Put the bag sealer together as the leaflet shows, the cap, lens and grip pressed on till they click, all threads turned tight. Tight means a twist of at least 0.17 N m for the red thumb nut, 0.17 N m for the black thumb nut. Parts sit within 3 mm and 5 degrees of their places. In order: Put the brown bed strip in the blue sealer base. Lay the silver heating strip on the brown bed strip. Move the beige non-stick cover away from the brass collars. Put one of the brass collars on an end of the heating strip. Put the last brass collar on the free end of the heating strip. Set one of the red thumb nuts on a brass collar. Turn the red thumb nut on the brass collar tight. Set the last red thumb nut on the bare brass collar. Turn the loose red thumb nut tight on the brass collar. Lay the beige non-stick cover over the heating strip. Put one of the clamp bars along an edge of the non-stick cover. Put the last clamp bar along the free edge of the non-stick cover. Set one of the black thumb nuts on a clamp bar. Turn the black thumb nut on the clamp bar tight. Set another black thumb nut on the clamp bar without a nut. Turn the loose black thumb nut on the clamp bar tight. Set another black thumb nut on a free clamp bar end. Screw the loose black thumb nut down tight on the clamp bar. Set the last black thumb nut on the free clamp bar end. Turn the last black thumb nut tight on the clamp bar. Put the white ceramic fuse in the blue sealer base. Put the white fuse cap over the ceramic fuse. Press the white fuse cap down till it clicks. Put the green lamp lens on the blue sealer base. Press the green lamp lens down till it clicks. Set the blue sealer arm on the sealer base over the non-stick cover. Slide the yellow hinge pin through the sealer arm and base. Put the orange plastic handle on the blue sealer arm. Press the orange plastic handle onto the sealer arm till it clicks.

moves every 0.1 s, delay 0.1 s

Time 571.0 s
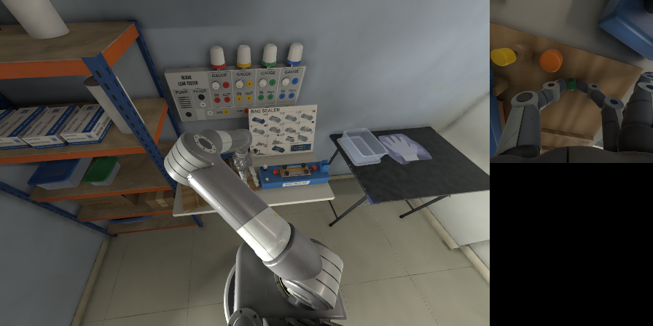C552 R496701389500600500552500414017t500478676i530621660m500518678r470621661e470575313

Rt500509496i500494505m500486494r500494505
Ri500492506r500493505
Rt500509497i500492506m500487496r500495504
Ri500494504r500496503
Ri500494504r500494504
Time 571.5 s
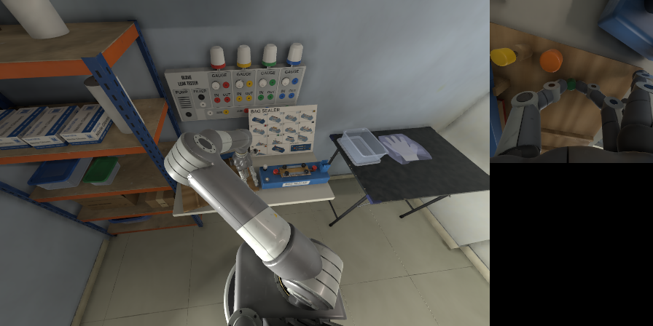C552 R496701389500600500552500414014t500480675i530611668m500517678r470611668e470575313

Ri500494504m500487495r500497502
Ri500494503
R500499500i500496502r500498501
R500496500i500497502
R500493500i500495503r500497501
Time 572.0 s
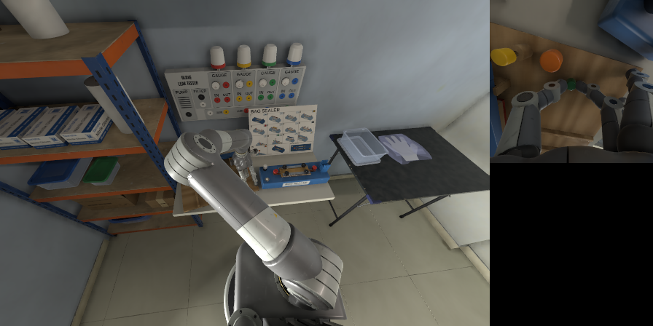C552 R496700389500600500552500414013t500480675i530604672m500517678r470606671e470574312

R501487499i500496502r500497502
R502481499i500499500r500496502
R505474498i500499500r500495502
R508469496i500498501r500498501
R513464494i500496501r500497501
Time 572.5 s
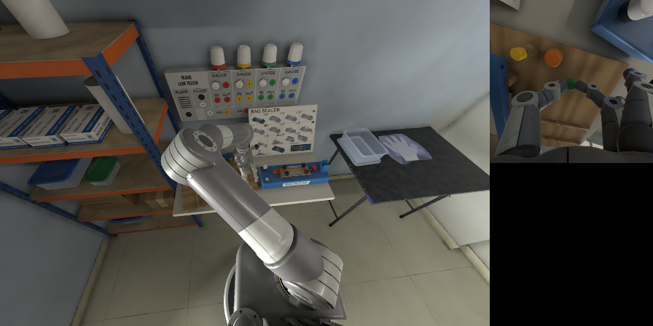C552 R498688388500600501552501414013t500480675i530600674m500517678r470600674e473566308

R518464492i500497501r500496502
R524467488i500497501r500496502
R529473486i500498501r500496501e513478489
R535482484e514482493
R538491482e515484497
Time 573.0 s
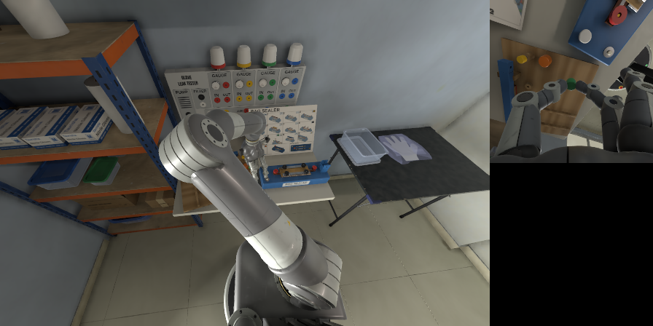C552 R512672382500600501552501414013t500480675i530595676m500517678r470595676e480553302

R538501482500500500500e514489502
R536510484
R528515487
R520515490
R512512494
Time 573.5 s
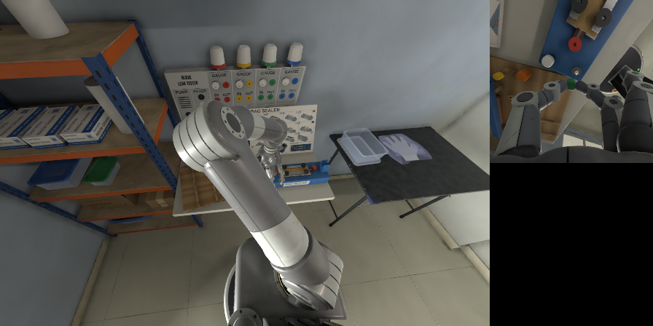C552 R530677373499600501552501414013t500480675i530595676m500517678r470594676e487550305

R505509497
R502505499
hold
R500500500
hold
hold
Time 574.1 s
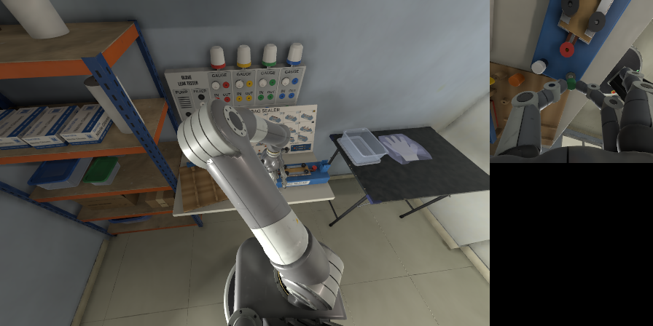C552 R531680373500600501552501414013t500480675i530595676m500517678r470594676e487551307

R500502500
R500505500
R500508501
R499510501499500499500
R500509500
R500506500
